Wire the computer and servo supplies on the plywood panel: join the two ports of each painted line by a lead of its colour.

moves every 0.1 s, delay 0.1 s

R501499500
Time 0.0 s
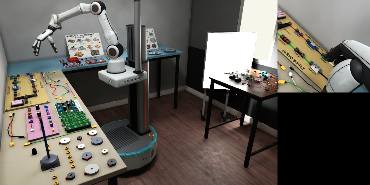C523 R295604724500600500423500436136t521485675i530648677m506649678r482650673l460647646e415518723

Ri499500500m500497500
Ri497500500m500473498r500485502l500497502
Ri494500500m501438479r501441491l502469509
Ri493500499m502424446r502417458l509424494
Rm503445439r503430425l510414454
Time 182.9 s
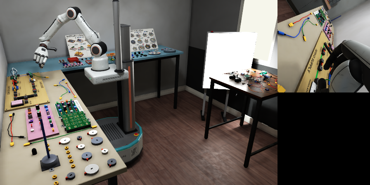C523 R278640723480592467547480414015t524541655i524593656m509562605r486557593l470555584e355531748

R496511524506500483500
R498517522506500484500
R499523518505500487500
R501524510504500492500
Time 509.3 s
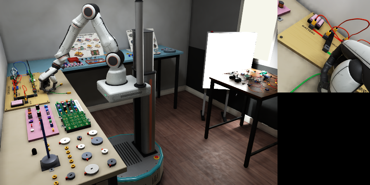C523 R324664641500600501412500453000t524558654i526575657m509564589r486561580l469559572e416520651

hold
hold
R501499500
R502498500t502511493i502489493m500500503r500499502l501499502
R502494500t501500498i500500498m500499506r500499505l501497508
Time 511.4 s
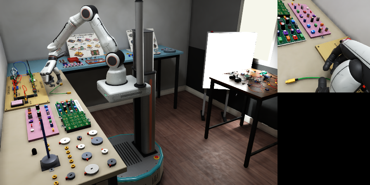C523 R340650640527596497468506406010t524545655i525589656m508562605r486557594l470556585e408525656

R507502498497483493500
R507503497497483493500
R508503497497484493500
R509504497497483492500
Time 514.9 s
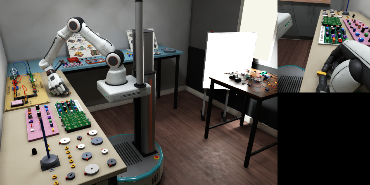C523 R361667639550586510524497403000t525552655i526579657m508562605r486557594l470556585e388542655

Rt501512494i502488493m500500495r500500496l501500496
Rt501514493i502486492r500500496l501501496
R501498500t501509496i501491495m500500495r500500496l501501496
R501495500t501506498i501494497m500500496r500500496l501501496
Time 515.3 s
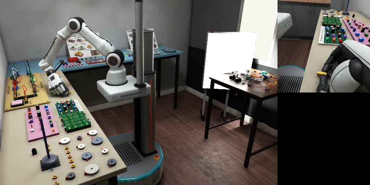C523 R361667639550586510524497403000t524553654i526577656m509562600r486557590l470556581e388542655

R501490500m500500496r499500496
R500486500m500500496r499501496l500501497
R500488500t501506497m500500496r500501496l500501497
R501494500m500500496r500501496l500501497
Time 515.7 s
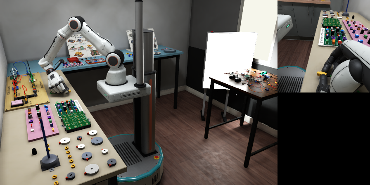C523 R361662639550586510524497403000t524552654i526578656m509562594r486557584l470558576e390539654

Rm500500496r500501496l500501497
hold
Rm500501497r499502498l500501498
R499493501500501501500
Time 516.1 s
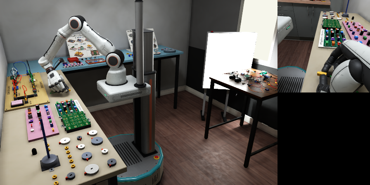C523 R361662639550586510524497403000t524553654i526578656m509562591r486558581l469559573e390539654

R495483502500502504500
R492475504501504508500m500501500r500502499
R491472505501507513500
R492475505501510515500
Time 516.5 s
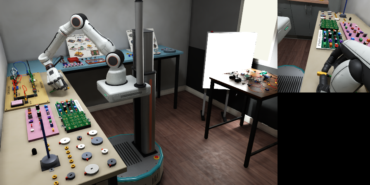C523 R357653641540591508518500402000t524553654i526578656m509564589r486561580l469559572e399531655

R492479504501510516500
R491483504501510516500t502508497i502492496
R491486504501510516500t502510496i502491495
R490489504502510516500t502512495i502489494
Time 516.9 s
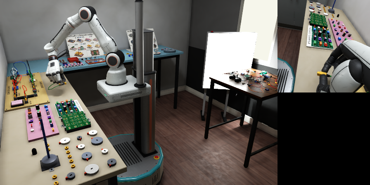C523 R352646642521598504503504400000t525553654i527578656m509564589r486561579l469559572e415521654

R489491503502510516500t502513494i502487493
R488492503501509516500t503515493i503486492
R487494504502509517500t503516492i503485491
R487495504502510516500t503517492i503483491
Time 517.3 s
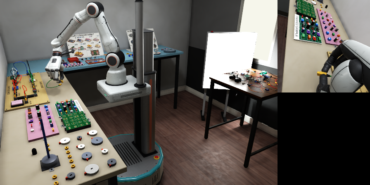C523 R344643644495600505485504401000t525554654i528578657m509564589r486561579l469559572e428516652

R486496503502510516500i501483490
R486498503502510516500
R486499503502510516500
R484500503503511517500
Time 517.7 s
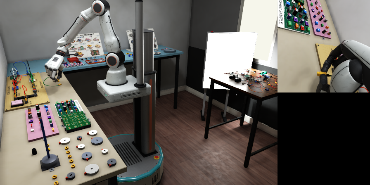C523 R338642645476597509471502404000t525554654i530577657m509564589r486561579l469559572e436514650

R483501502504511516500
R483500501504511515500
R482499501504511515500
R482499501504510514500
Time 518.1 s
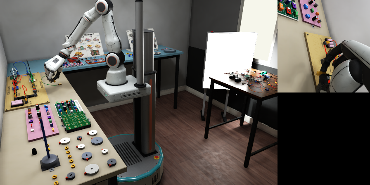C523 R329641647457588520455498411000t525554654i530577657m509564589r486561579l469559572e441513648

R484499500504509511500
R484499500504509510500
R485499500503508509500
R485499500503508508500
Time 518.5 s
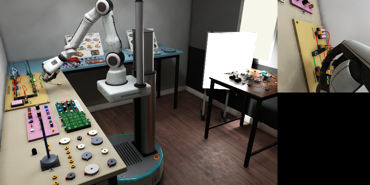C523 R320641648447579532442495419000t525554654i530577657m509564589r486561579l469559572e439513647

R484499500504508507500
R484500499504507507500
R484502498504507507500t503517491
R484503498504508507500
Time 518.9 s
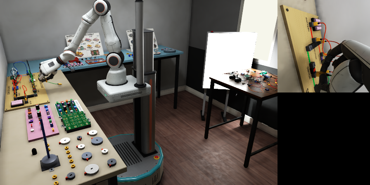C523 R314641648445572542434493426000t525554654i530577657m509564589r486561579l469559572e434514646

R484503497505509507500
R483504496506509507500
R482505494507510507500
R480507493508512507500
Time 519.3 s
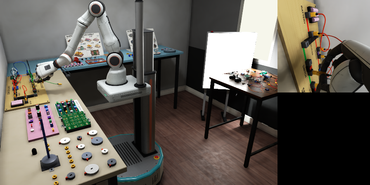C523 R307643647445565553425492434000t526554654i530577657m509564589r486561579l469559572e424517642

R480509493508513507500
R477514491508512506500
R477516490507510504500t504517491
R482516490505506503500
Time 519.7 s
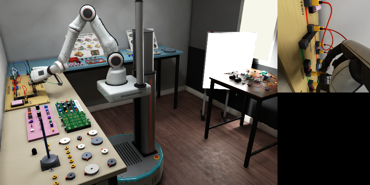C523 R299647645452554569415491448000t526554654i530577657m509564589r486561579l469559572e408525633

R488511493503503502500
R494505496
Rt500512494i498487493m500500499r499501499
R501499500500499501500t499508497i497491496m500500498l500501499
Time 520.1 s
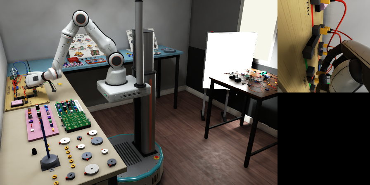C523 R294652642455551573413492452000t526554654i530577657m509564589r486561579l469559572e403529630

Rm500500499
Ri502491495
Rm500500501l501499501
hold
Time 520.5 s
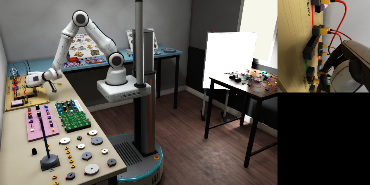C523 R294652642454551573413491451000t524553655i526577657m509564588r485561579l468560571e403529630

hold
R501499501
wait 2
R501501500499500502500
R502504500499499504500
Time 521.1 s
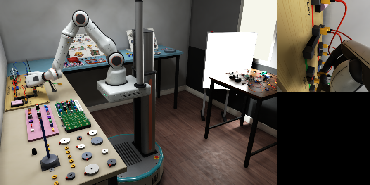C523 R294652642453551572413490451000t524553655i526577657m509564589r485561579l469559572e403529630

R502504500499499504500
R501503500
R500504500500500500500t502511495i502489494
R500504500t502509496i502491495
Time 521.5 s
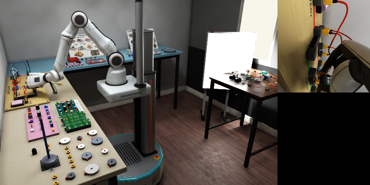C523 R294654642451550571414487450000t524553655i526577657m509564589r485561579l469559572e400531630

R501502500
Rt502510496i502490495
Rt502511495i501488493
Rt502513494i501486492
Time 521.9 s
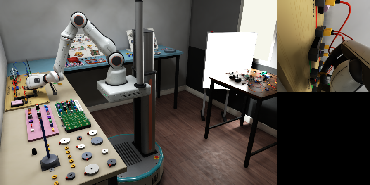C523 R294654642451550572414487450000t524553654i527577657m509564589r485561579l469559572e400531629

Rt503515493i503485491
R501500502t503517492i503483490
R502501502t504518491i503482489
R502502502
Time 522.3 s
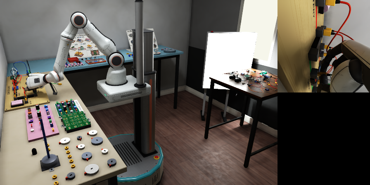C523 R294655642451550571414487450000t523554654i531577657m509564589r485561579l469559572e400531629

R500502501
hold
R502500502
hold
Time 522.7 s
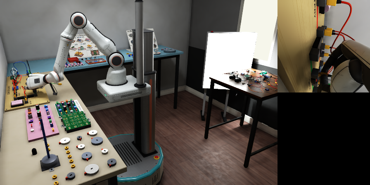C523 R294655642451550571414487450000t522554654i526578658m509564589r485561579l469559572e400532629

R500501501
R499501500
R500501501
R501501502
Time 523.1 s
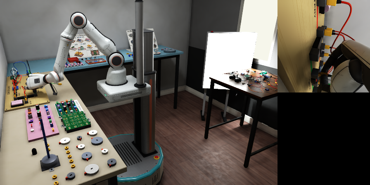C523 R294655642451550571414487450000t522554654i526578658m509564589r485561579l469559572e400532629

hold
hold
R501497502496500499500
R501494502493500498500
